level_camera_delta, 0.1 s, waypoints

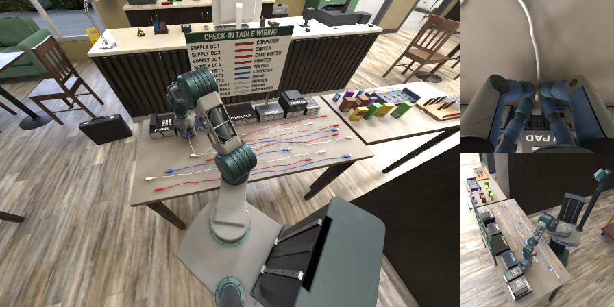R -251 684 640, -2 100 8, -85 -6 52, 20, tips 0 -18 156, 18 0 156, 0 21 159, -21 0 159. Base. Head -54 54. Camera 721, 0 81 59, 100 0 0

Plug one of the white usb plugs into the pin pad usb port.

R499499506501500500480t500515489i476500483m500461474r539500475 B500500500 E503499
